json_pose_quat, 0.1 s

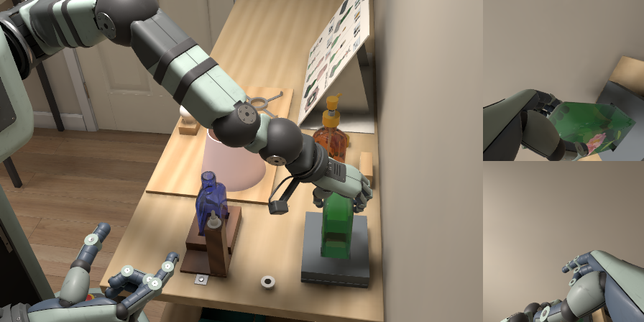R 568 -138 1164, -4 98 18, 99 6 -14, 47, tips 13 -2 104, 13 77 105, 5 37 62, -9 34 56. L 666 240 923, -10 33 -94, -95 -32 -1, 50, tips 12 -6 104, 18 -69 105, 3 -69 106, -10 -69 102. Base. Camera 829 -372 1545, -38 67 -64, 89 46 -5
{"right": {"position": [0.568, -0.138, 1.164], "rotation": [0.588, -0.477, -0.430, -0.492], "gripper": 0.047, "thumb": [0.013, -0.002, 0.104], "index": [0.013, 0.077, 0.105], "middle": [0.005, 0.037, 0.062], "ring": [-0.009, 0.034, 0.056]}, "left": {"position": [0.666, 0.240, 0.923], "rotation": [0.106, -0.801, 0.573, 0.138], "gripper": 0.050, "thumb": [0.012, -0.006, 0.104], "index": [0.018, -0.069, 0.105], "middle": [0.003, -0.069, 0.106], "ring": [-0.010, -0.069, 0.102]}, "base": [0.000, 0.000, 0.000]}

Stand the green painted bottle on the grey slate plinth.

{"right": {"position": [0.568, -0.138, 1.163], "rotation": [0.589, -0.477, -0.429, -0.491], "gripper": 0.040, "thumb": [0.013, 0.003, 0.104], "index": [0.013, 0.072, 0.105], "ring": [-0.009, 0.033, 0.056]}, "left": {"position": [0.666, 0.240, 0.922], "rotation": [0.104, -0.806, 0.566, 0.136], "thumb": [0.013, -0.006, 0.104], "index": [0.018, -0.070, 0.105], "middle": [0.003, -0.070, 0.106], "ring": [-0.010, -0.070, 0.102]}}
